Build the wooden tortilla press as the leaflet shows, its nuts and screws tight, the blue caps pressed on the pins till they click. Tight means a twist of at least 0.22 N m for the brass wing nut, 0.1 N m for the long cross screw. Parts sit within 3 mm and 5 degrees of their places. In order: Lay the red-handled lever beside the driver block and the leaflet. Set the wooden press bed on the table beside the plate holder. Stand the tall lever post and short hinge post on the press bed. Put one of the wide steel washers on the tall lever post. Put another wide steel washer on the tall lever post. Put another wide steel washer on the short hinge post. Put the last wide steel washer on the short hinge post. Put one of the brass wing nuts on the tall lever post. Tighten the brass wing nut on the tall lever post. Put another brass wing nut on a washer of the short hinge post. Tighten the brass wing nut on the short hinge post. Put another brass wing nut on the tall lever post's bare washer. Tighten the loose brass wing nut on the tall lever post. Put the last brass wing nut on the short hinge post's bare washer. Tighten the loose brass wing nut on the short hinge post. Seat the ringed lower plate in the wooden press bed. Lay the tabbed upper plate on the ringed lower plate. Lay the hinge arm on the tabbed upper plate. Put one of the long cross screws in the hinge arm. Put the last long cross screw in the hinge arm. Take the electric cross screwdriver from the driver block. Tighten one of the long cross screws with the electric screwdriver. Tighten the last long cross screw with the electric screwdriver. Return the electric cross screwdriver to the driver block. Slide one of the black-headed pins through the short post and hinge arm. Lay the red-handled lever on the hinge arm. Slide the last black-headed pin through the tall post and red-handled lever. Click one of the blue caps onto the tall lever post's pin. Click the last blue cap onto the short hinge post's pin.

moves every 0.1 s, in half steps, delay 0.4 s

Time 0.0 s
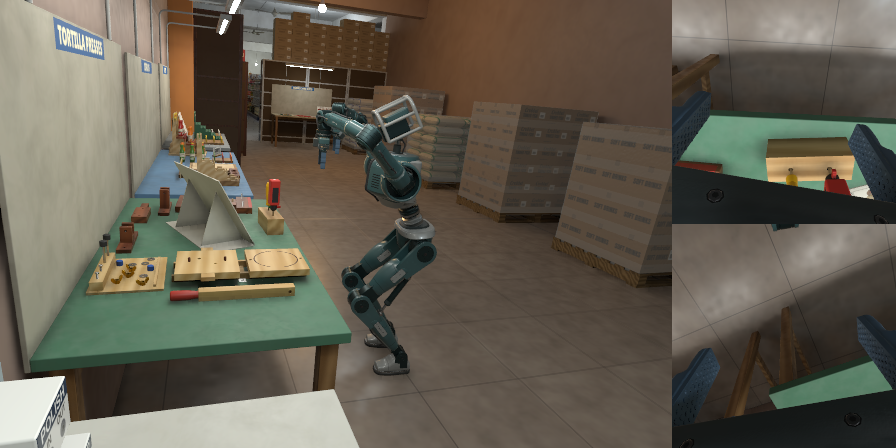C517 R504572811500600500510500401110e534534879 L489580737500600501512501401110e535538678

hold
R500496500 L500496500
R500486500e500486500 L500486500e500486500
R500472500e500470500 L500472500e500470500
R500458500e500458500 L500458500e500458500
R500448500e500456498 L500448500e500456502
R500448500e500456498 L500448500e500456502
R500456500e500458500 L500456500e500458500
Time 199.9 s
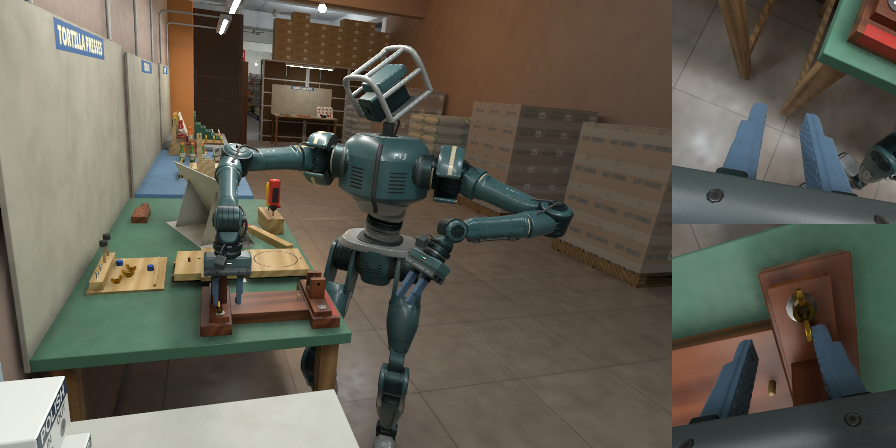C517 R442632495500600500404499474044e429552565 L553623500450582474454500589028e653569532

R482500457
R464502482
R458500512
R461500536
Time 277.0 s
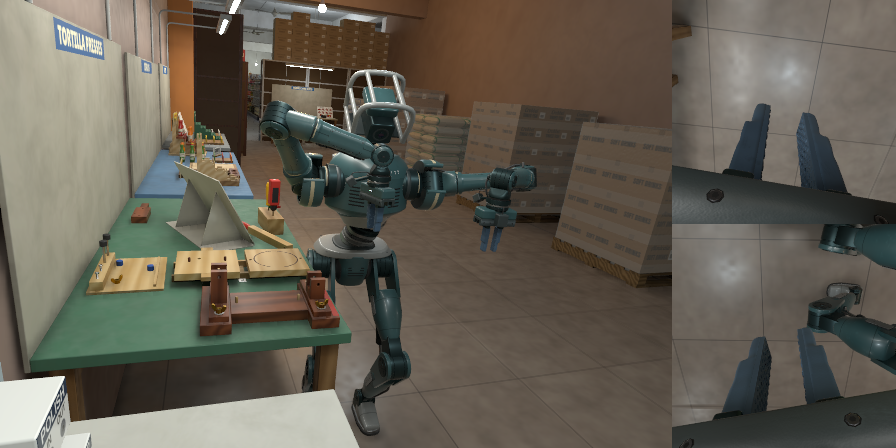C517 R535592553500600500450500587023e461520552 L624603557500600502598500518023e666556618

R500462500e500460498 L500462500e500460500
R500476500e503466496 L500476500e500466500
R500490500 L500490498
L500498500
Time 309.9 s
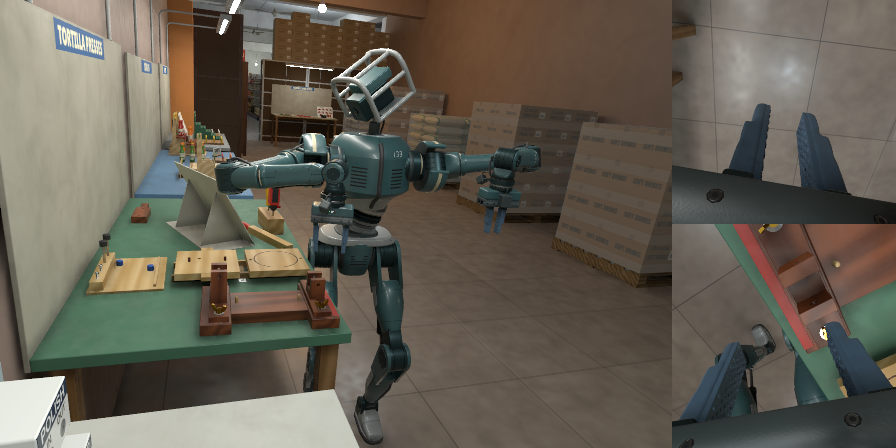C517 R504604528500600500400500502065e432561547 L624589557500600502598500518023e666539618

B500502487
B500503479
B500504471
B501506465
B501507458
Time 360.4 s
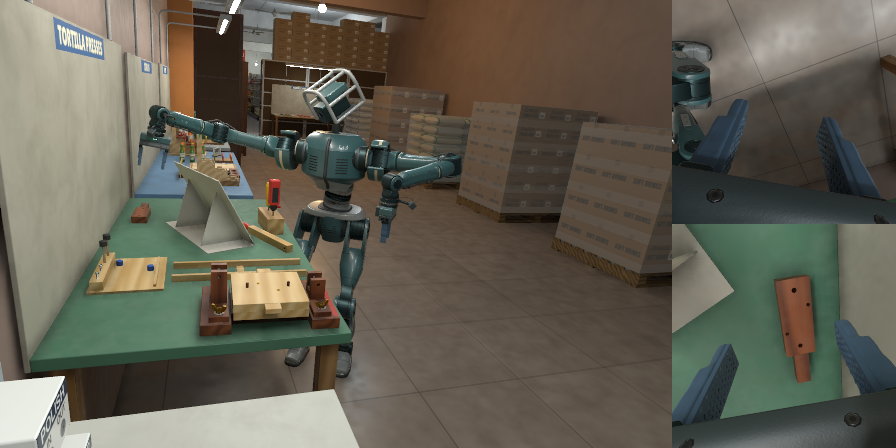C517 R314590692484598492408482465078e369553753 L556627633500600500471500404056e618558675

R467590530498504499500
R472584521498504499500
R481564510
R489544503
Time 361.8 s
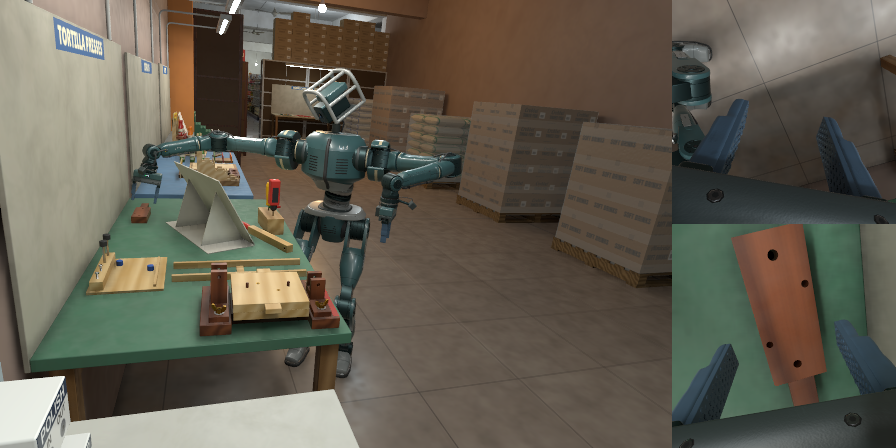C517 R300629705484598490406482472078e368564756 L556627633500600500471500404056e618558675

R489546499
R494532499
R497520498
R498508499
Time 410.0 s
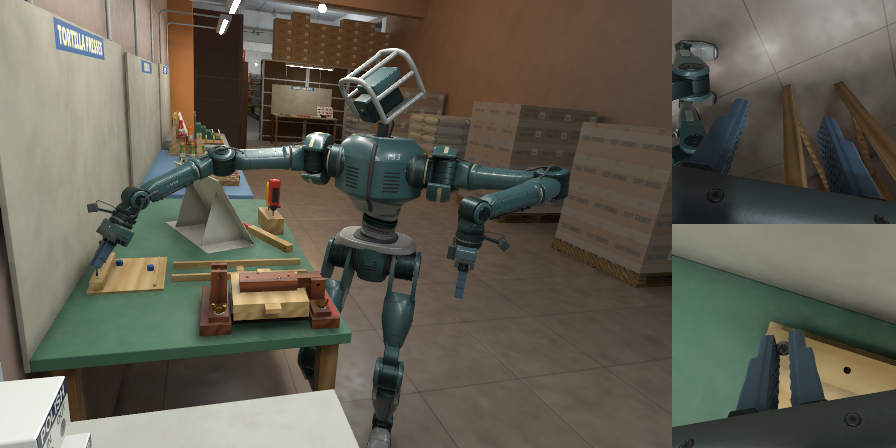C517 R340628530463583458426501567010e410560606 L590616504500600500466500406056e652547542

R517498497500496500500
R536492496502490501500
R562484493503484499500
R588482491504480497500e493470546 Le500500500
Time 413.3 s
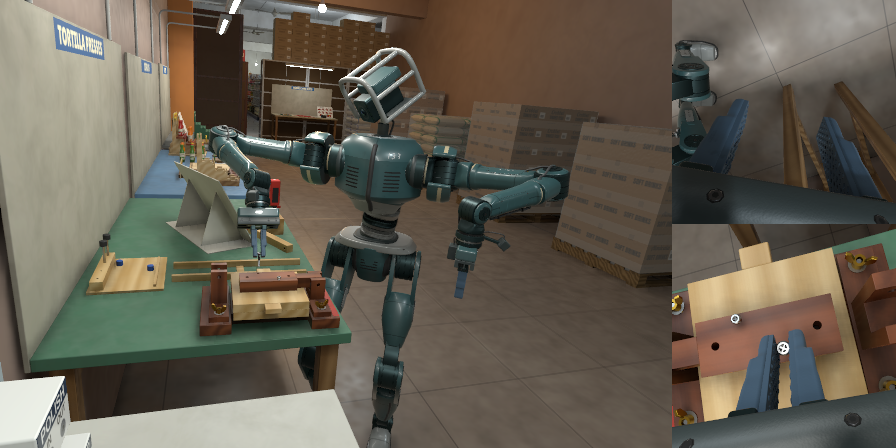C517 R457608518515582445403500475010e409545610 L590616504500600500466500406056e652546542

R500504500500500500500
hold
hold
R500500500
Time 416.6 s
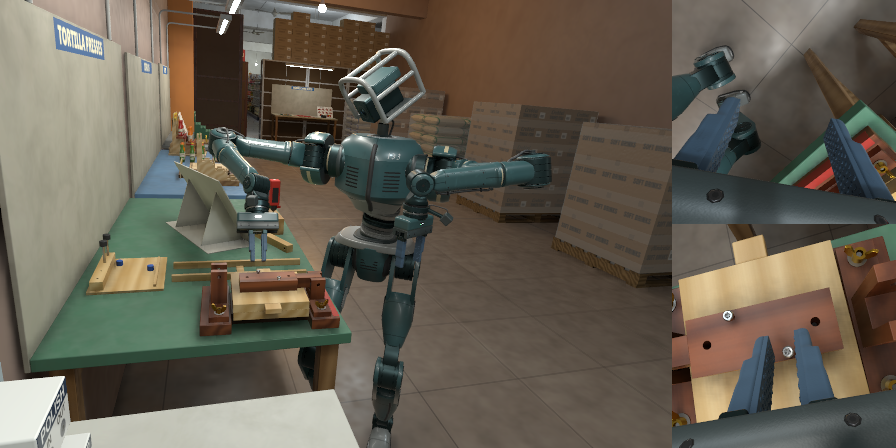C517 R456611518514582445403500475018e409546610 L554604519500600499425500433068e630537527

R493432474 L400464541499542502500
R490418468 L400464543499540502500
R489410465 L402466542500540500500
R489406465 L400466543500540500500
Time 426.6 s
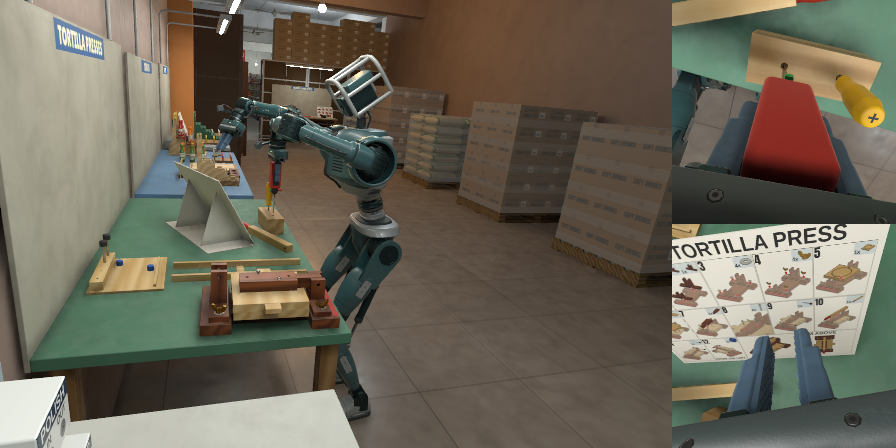C517 R383565700462582458426500567018e447529784 L443589693500600500464500593042e464530621

hold
hold
L501498484500494500500
L502496463500488500500
L505492437500478500500
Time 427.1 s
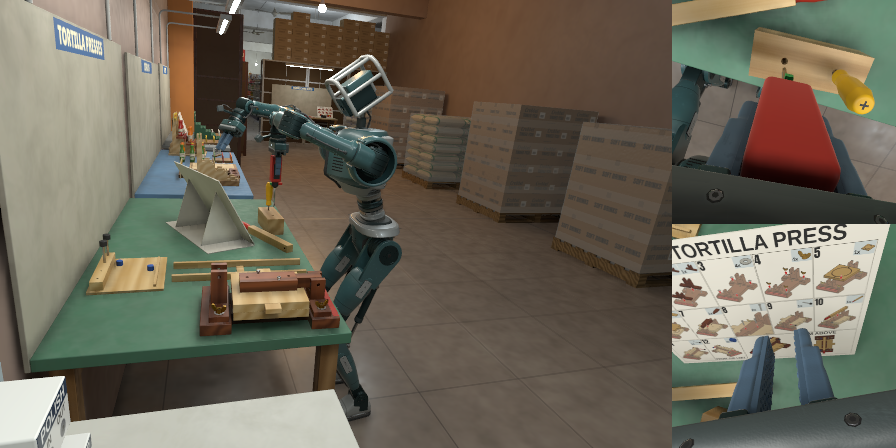C517 R383566700462582458426500567018e447529784 L443584693500600500464500593042e465527621

L507488417500468500500
L508488400500462500500
L509488394500462500500
L510486391500460500500
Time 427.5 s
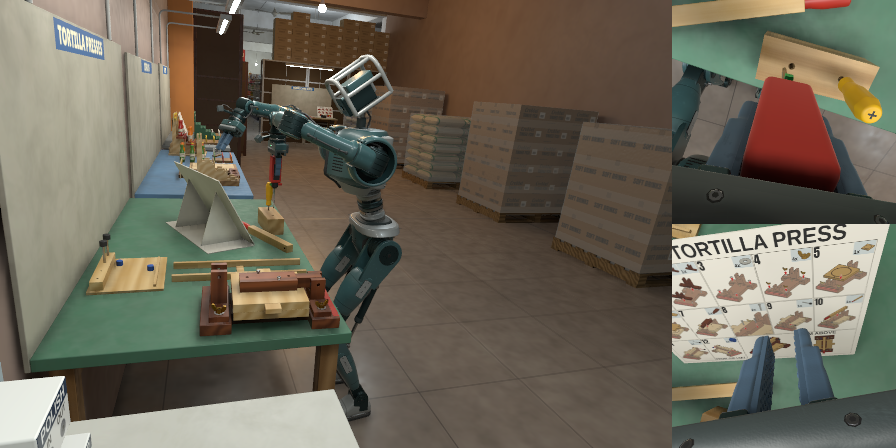C517 R383566700462582458426500567018e447529785 L444584688500600500458500591042e466527617

L510486393500460500500
L508488390501460498500
L508488390499460498500
L508486392498460499500
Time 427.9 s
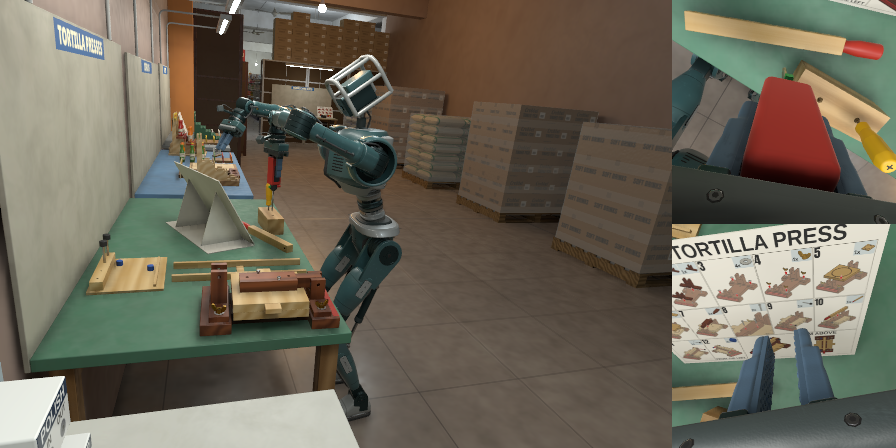C517 R383566700462582458426500567018e447529785 L446582666499600501435499576042e473525599

L508486392500460500500
L508488392500460500500e573508442
L508488392500460500500e572508450
L508486392500460500500e571510456
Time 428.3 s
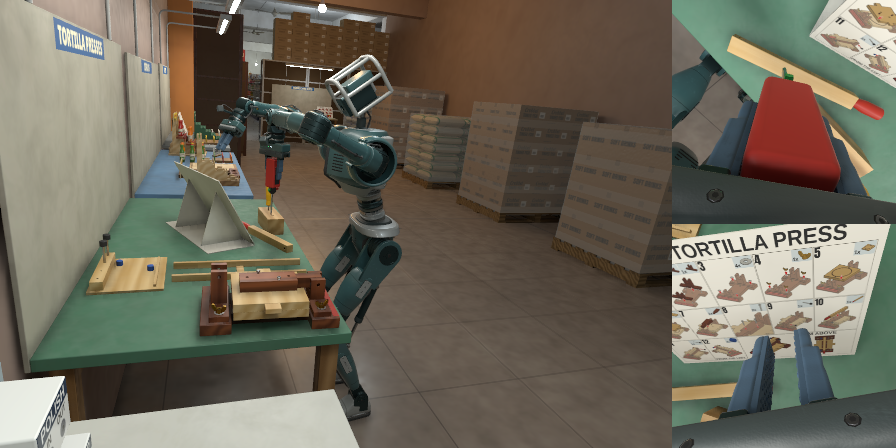C517 R383566700462582458426500567018e447529785 L448579643500600500415500553042e485525580

L508486392498460499500
L508486392498460499500
L508486392500460500500
L508486390500460500500
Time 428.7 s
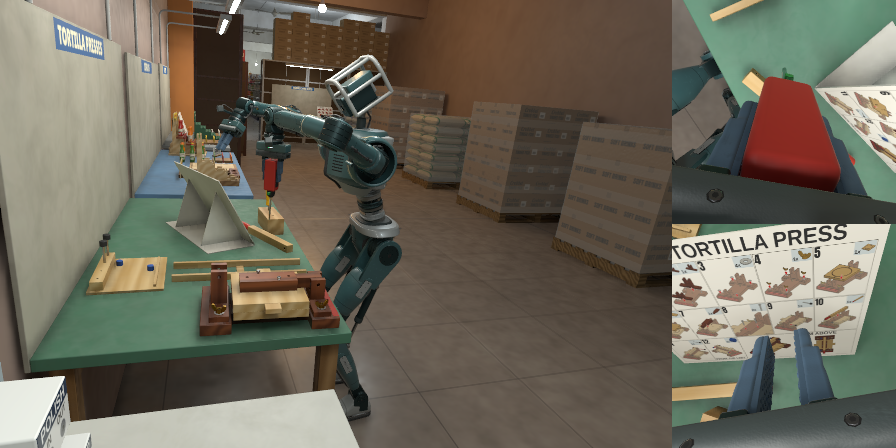C517 R383566700462582458426500567018e447530784 L449577619499600501403499525042e501528567

L510486393500460500500
L508486392500460500500
L507488394500460500500
L508488392498460499500
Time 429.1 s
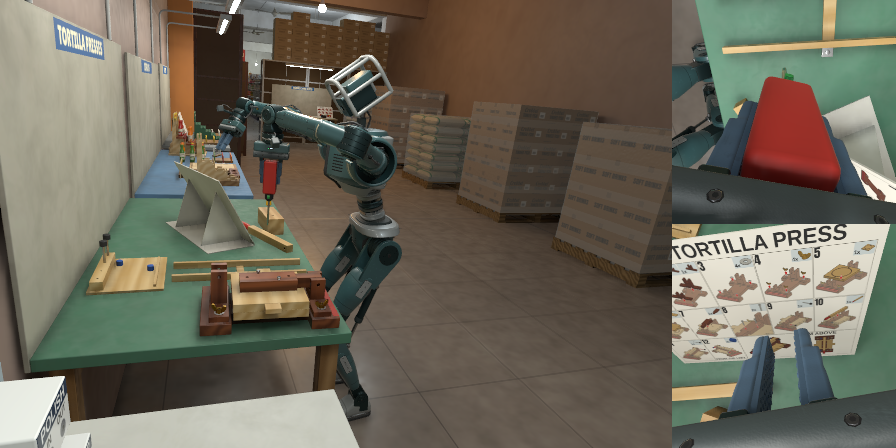C517 R383566700462582458426500567018e447529785 L451575596499600501400499495042e515532560

L508486392498460499500e522502496
L506486391500460500500e517498499
L508486392499460502500
L508486392500460500500
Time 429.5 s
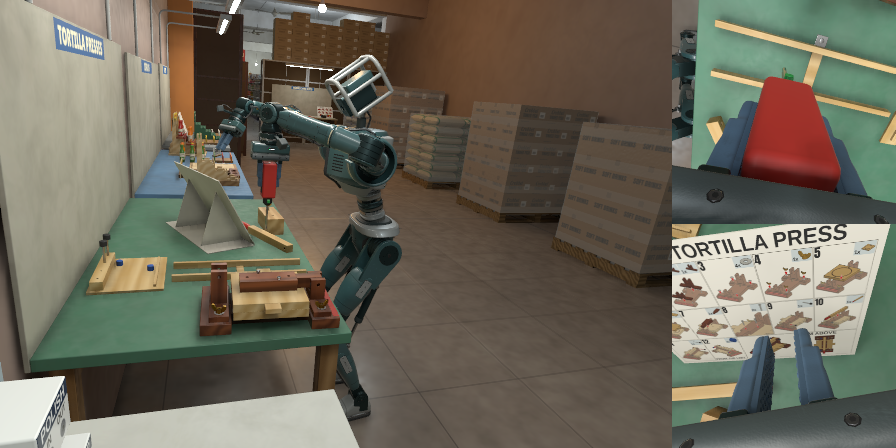C517 R383566700462582458426500567018e447529785 L454572573499600501406500466042e524536556

L507486394500460500500
L506488391498460499500
L504492397498462499500
L504506414498470499500
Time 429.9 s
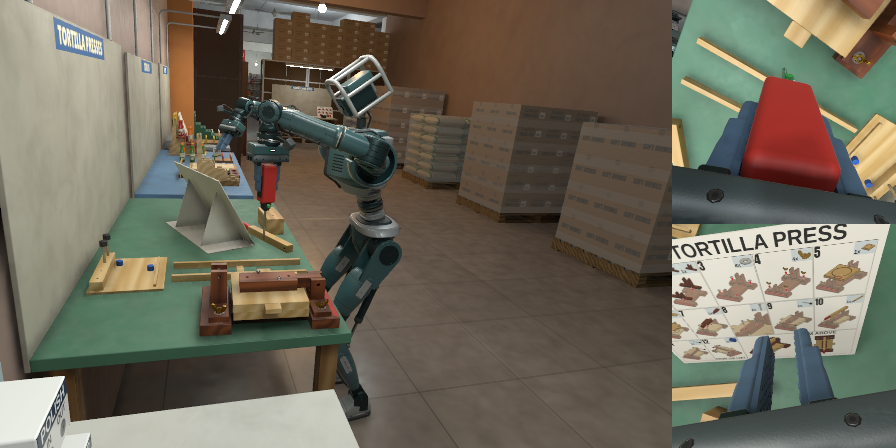C517 R383566700462583458426500567018e447530785 L456570549499600501420500439042e528537556

L502518436498476501500
L500526463498486501500
L499526483
L499516496
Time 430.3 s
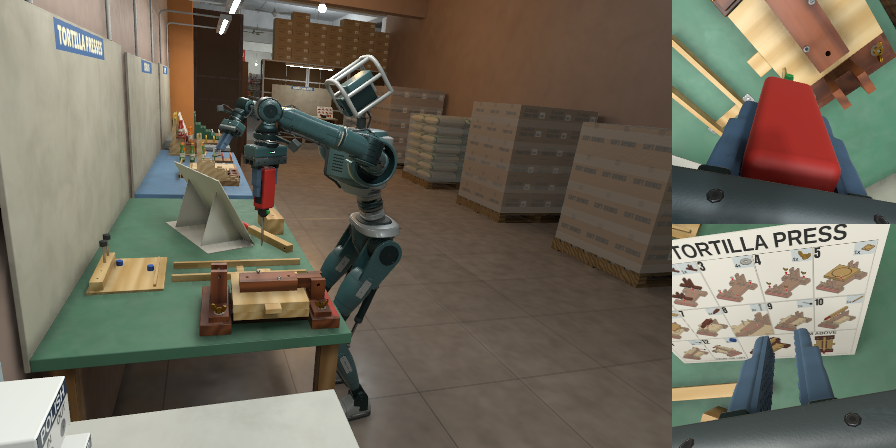C517 R383565700462582458426500567018e447529784 L458569527499600502441501419042e524536556

L498502501500500500500
hold
hold
L500498500 E502500
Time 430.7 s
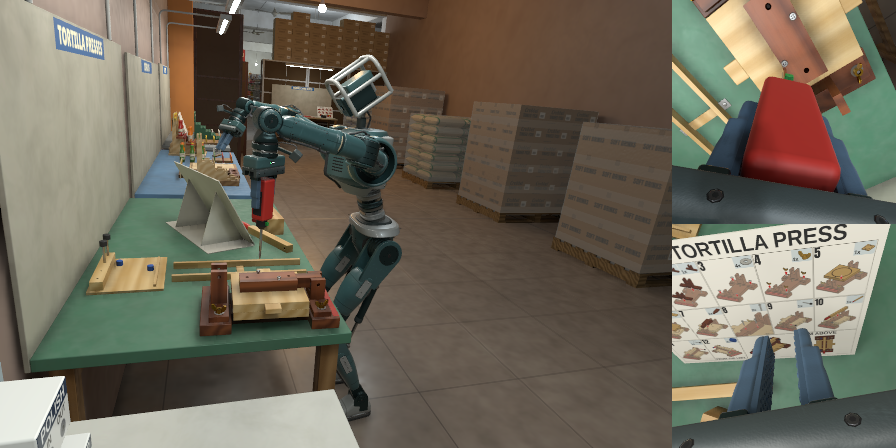C517 R383565700462582458426500567018e447529784 L458575519499600500448500414042e521537556

E519500
E548500
E582500
E609500
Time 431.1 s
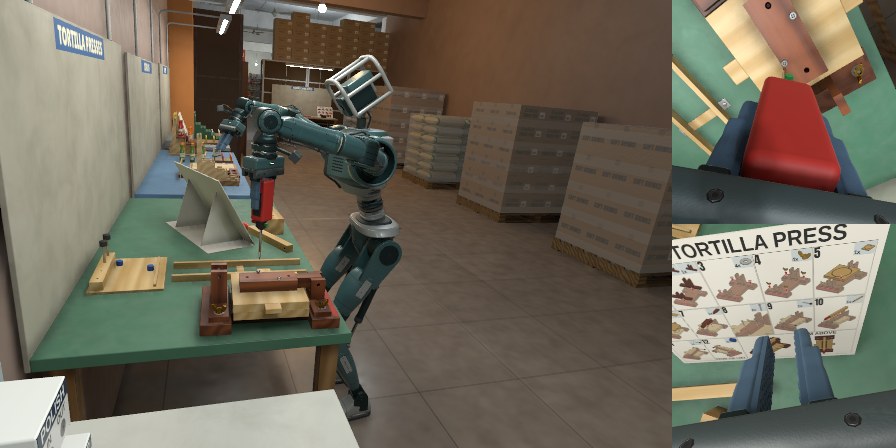C517 R383566700462583458426500567018e447529784 L458574520499600501449500414042e521537556

E620500
E614500
E589500
E555500
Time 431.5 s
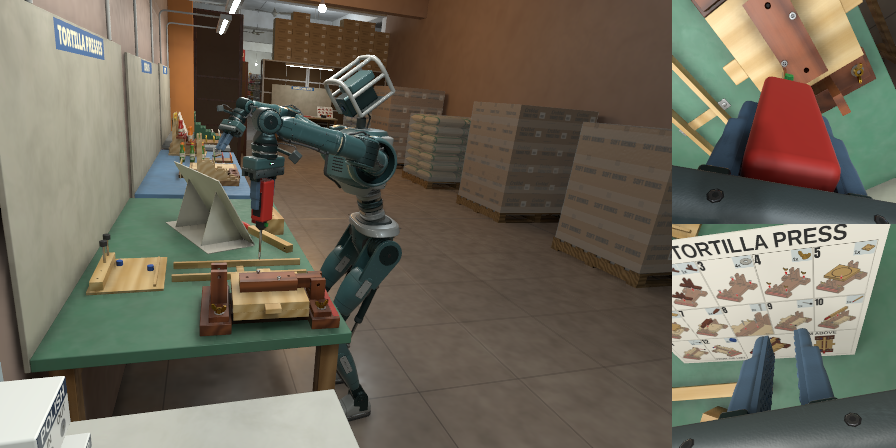C517 R383566700462583458426500567018e447529784 L458575520499600501449500414042e521537556

hold
hold
hold
hold
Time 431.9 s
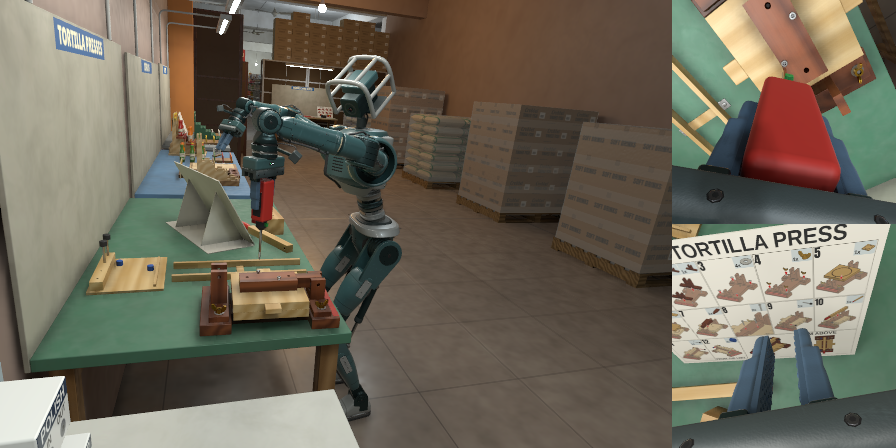C517 R383566700462583458426500567018e447529784 L458575520499600501449500414042e521537556

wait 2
L501504502
L499512503500498500500
L499522503
L498526501499498498500
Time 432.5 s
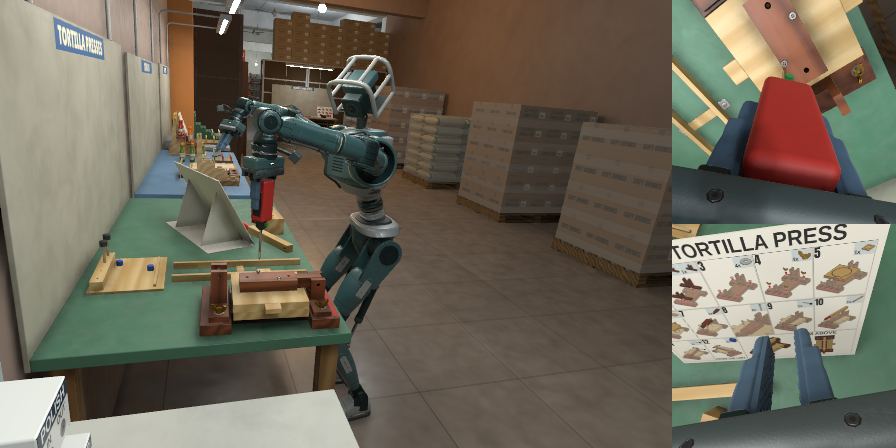C517 R383566700462583458426500567018e447529784 L458575520499600501449500414042e521537556

L498522501
L499516503
hold
L500500500
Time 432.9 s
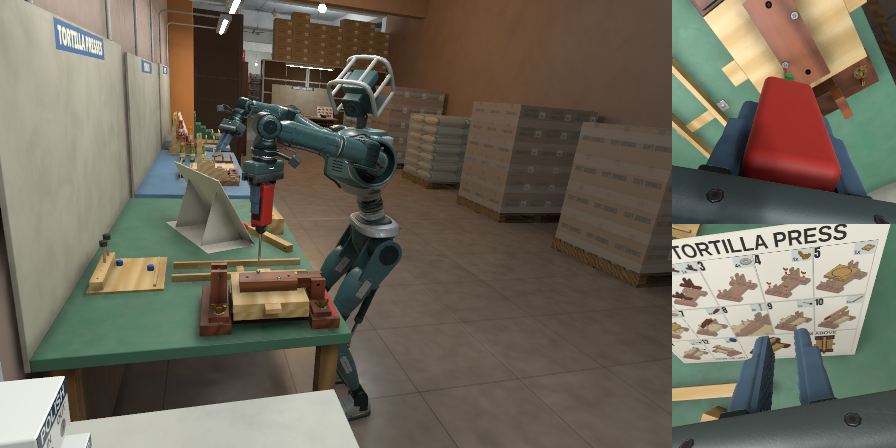C517 R383566700462583458426500567018e447529784 L458578520499600501449500414042e522539556

hold
hold
L500500500
L498506501
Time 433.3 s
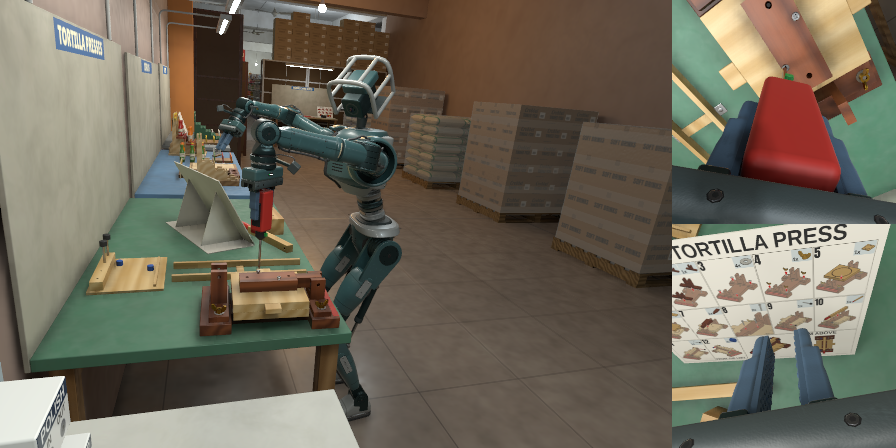C517 R383565700462583458426500567018e447529784 L458581520500600500450500414042e523540556

L498514501
L498516501
L501516502
L500514500
hold
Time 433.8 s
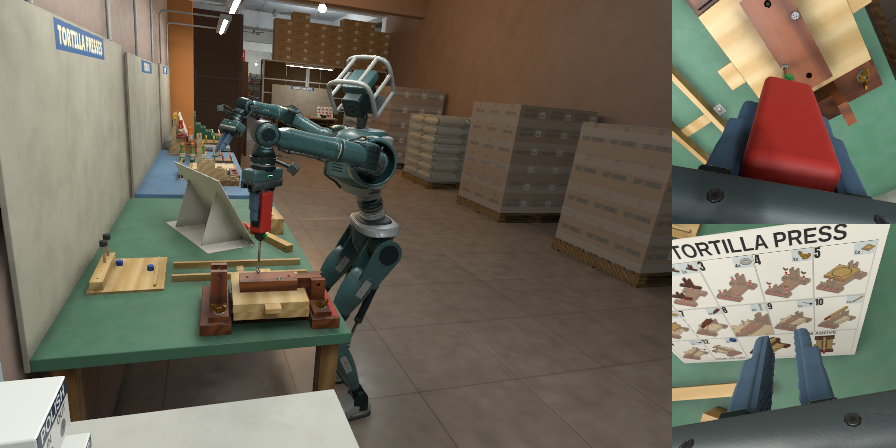C517 R383565700462582458426500567018e447529784 L457583520500600500450500414042e522540556

hold
L500512500
hold
hold
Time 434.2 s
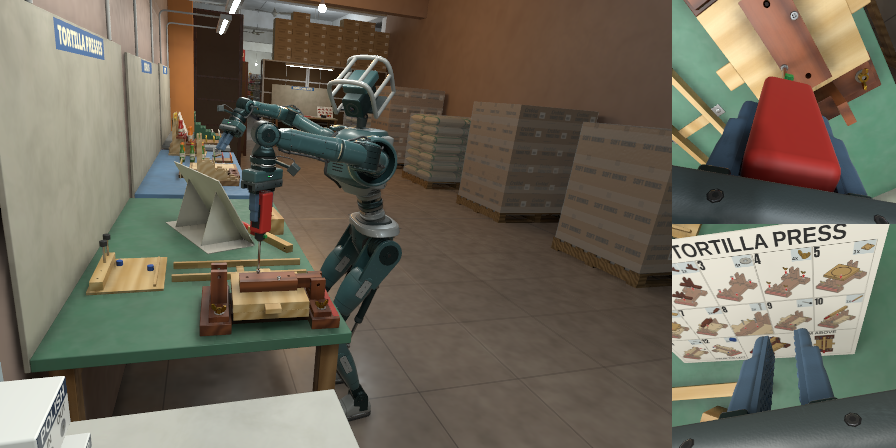C517 R383565700462582458426500567018e447529784 L457583520500600499450499414042e523541555

hold
hold
hold
hold
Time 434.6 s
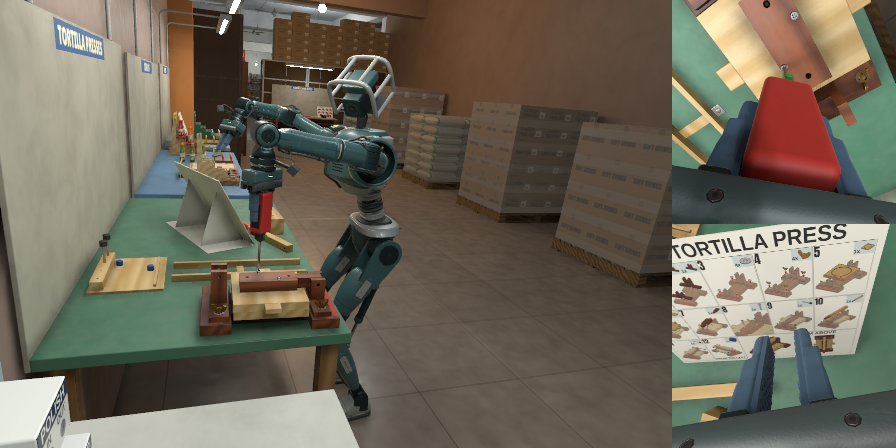C517 R383566700462582458426500567018e447530784 L457583520500600499450499414042e523541555

hold
L498512501
hold
hold
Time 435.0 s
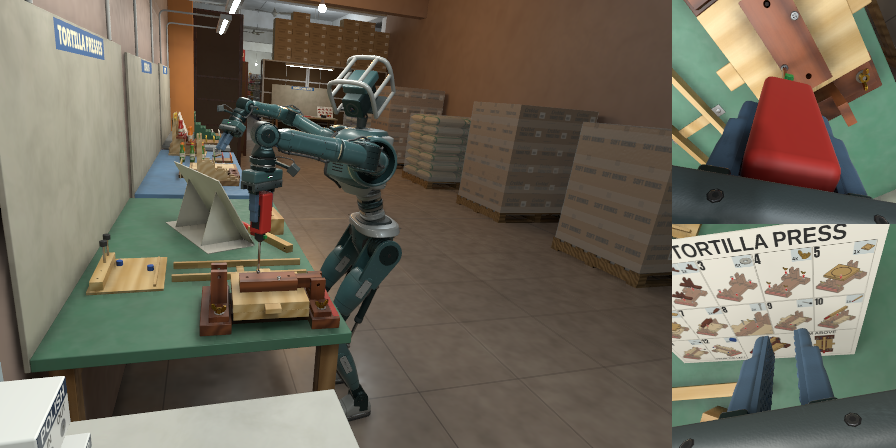C517 R383565700462582458426500567018e447529784 L457583520500600499450499414042e523541555

hold
hold
hold
hold
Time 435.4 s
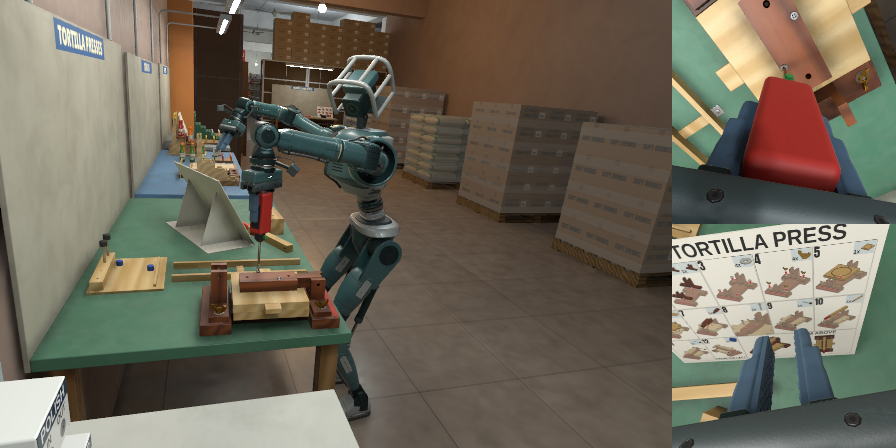C517 R383565700462582458426500567018e447529784 L457583520500600499450499414042e522541555

L500512500
hold
hold
hold
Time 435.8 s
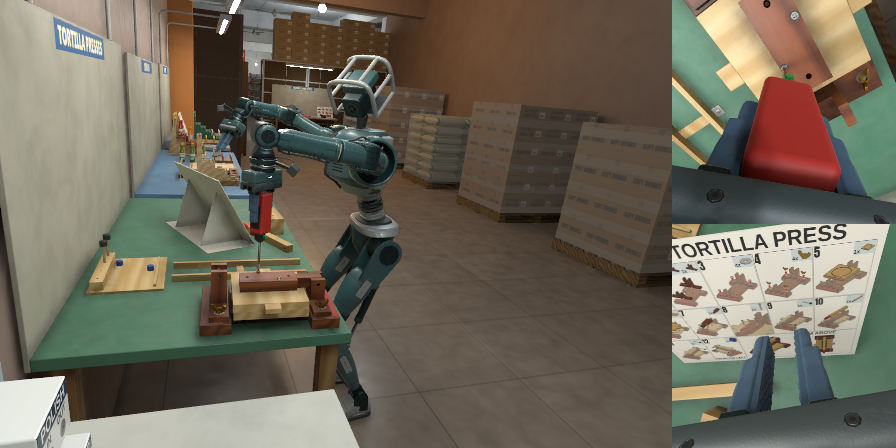C517 R383565700462582458426500567018e447529784 L457583520500600499450499414042e522541555

hold
hold
hold
L500512500
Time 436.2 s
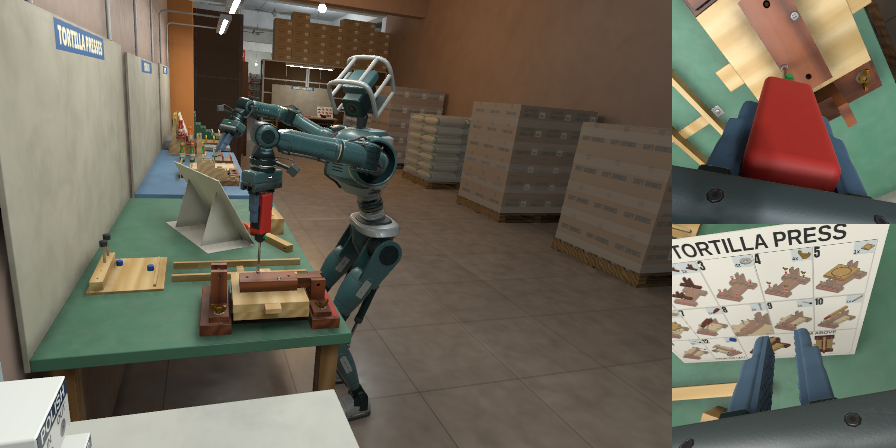C517 R383565700462582458426500567018e447529784 L457583520500600499450499414042e523541555

hold
hold
hold
L500512500
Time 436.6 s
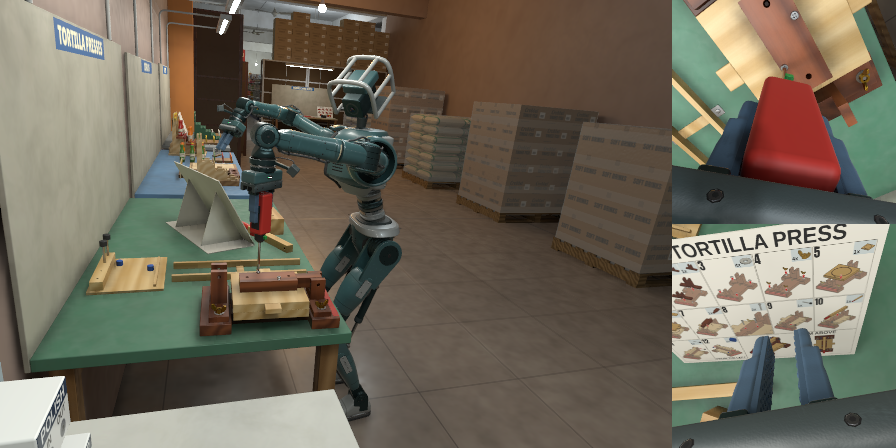C517 R383565700462582458426500567018e447529784 L457584520500600499450499414042e523541555

hold
hold
hold
L500512500
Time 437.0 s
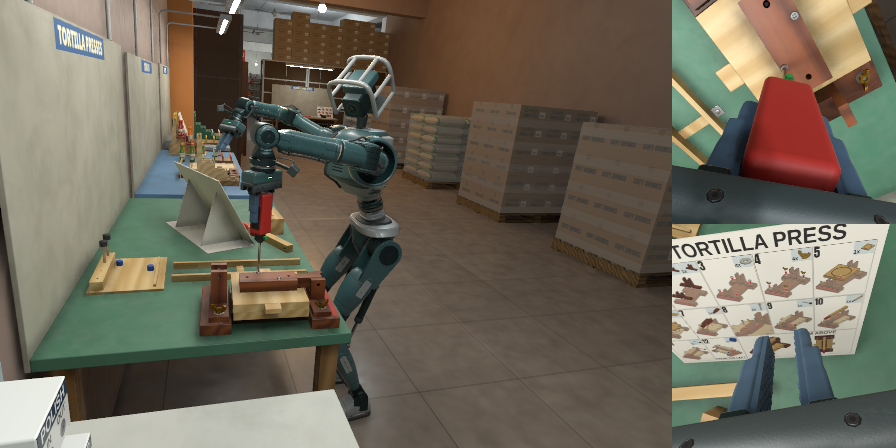C517 R383565700462582458426500567018e447529784 L457584520500600499450499414042e523541555

hold
hold
L500512500
hold
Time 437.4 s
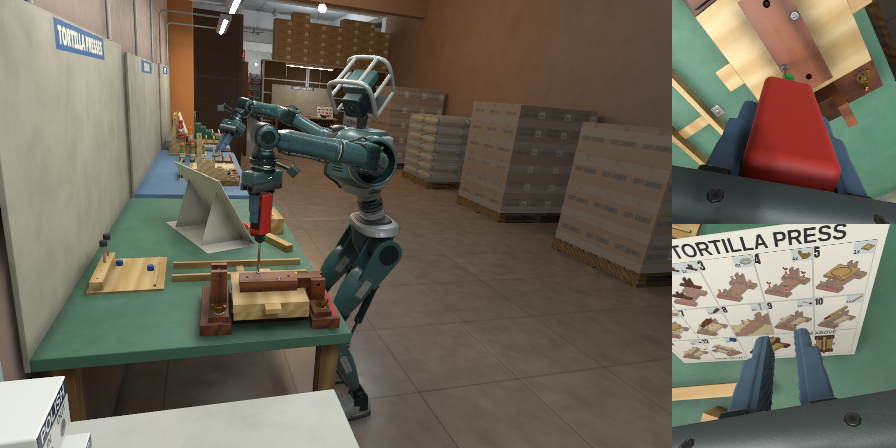C517 R383565700462582458426500567018e447529784 L457584520500600499450499414042e523541555

hold
hold
L500512500
hold
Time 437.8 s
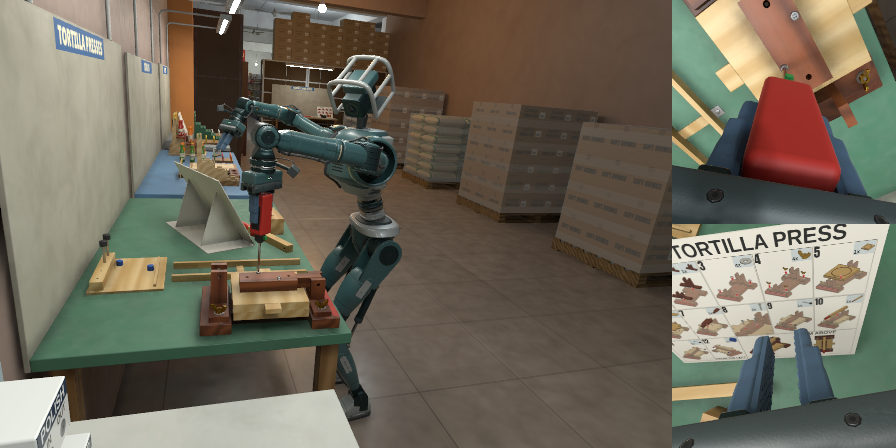C517 R383565700462582458426500567018e447529784 L457584520500600499450499414042e523541555

hold
L498512501
hold
hold
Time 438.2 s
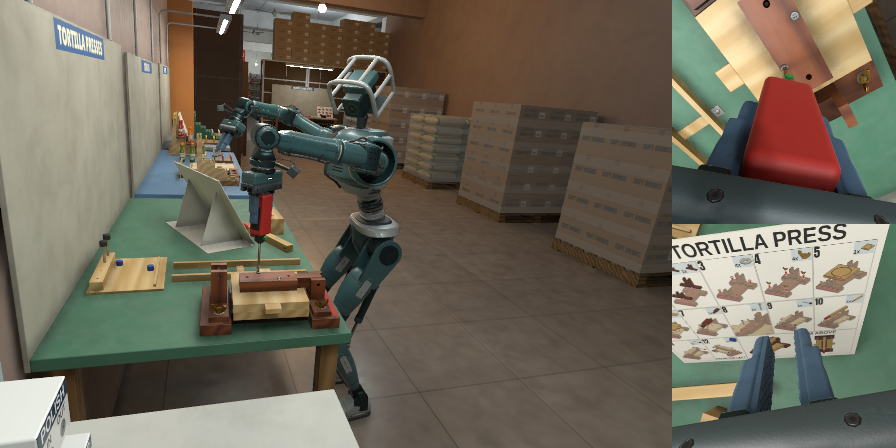C517 R383565700462582458426500567018e447529784 L457584520500600499450499413042e523541555

L498512501503500501500
L499512503502498499500
L499508503
L498502501
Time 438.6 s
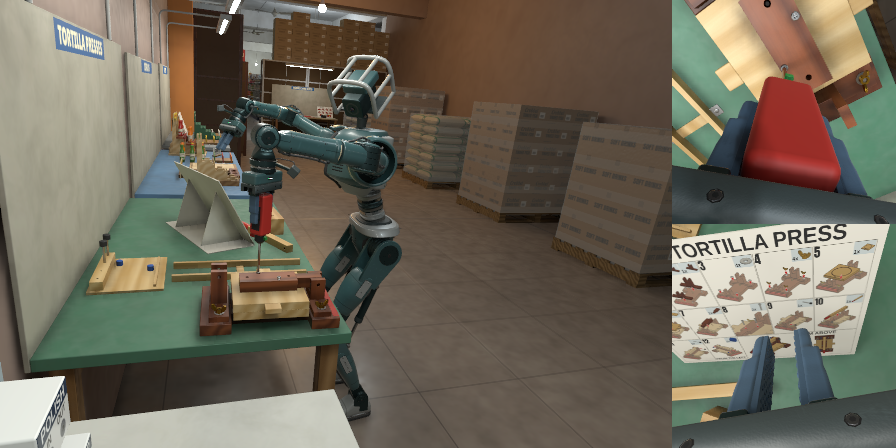C517 R383565700462582458426500567018e447529784 L457584520500600499451499413042e523541555

L500486500
L501472502
L501470502
L499480503
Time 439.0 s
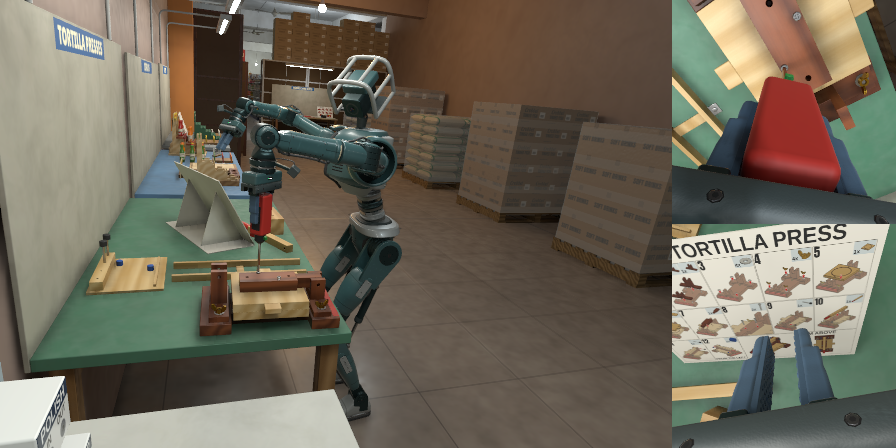C517 R383565700462582458426500567018e447529784 L457584520500600499453499412042e523541555

hold
hold
hold
hold
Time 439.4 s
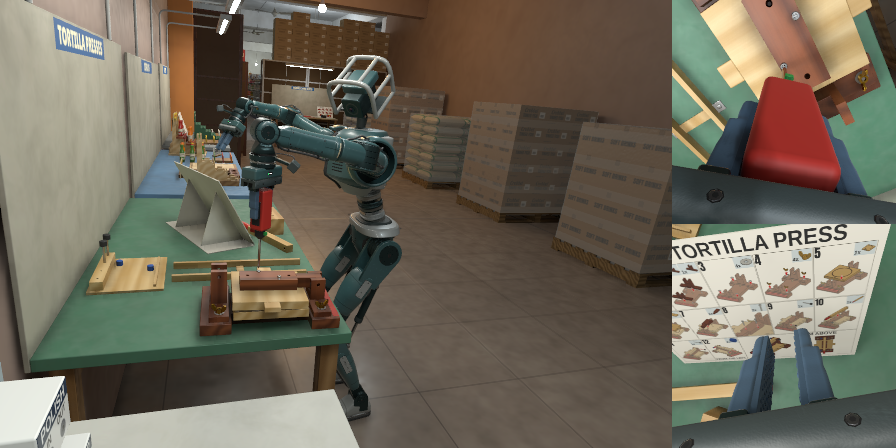C517 R383565700462582458426500567018e447529784 L457580520500600500452500412042e522540556

hold
L502498499
hold
hold
L501498502
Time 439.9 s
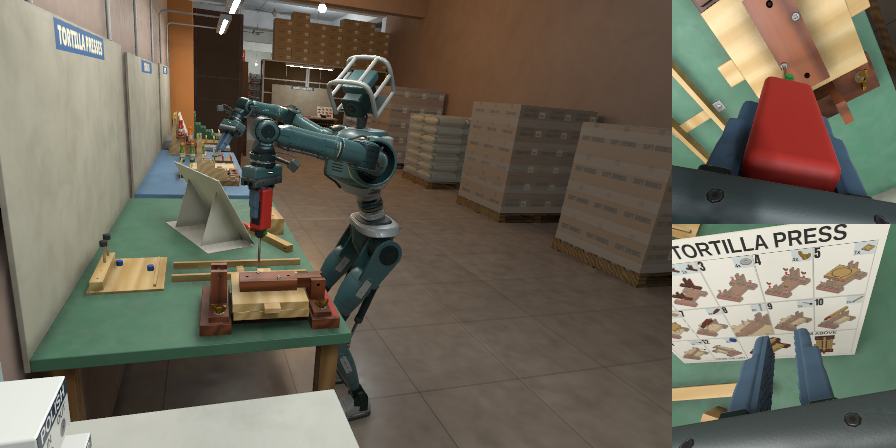C517 R383565700462582458426500567018e447529784 L457580520500600500452500412042e522540556

hold
L506496499
L513494494
L525494487501502502500
L538490481
L549488476500502500500
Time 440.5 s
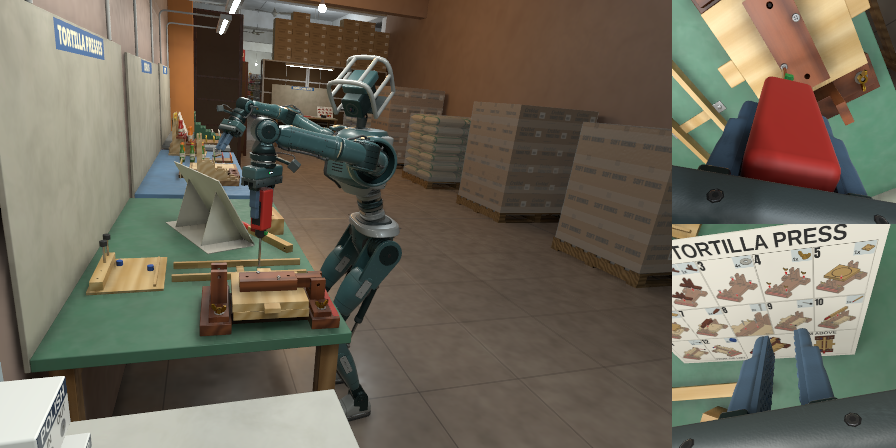C517 R383565700462583458426500567018e447529784 L457580520500600500452500412042e522540556

L551488475
L543490478500502500500
L530492484
L516494492
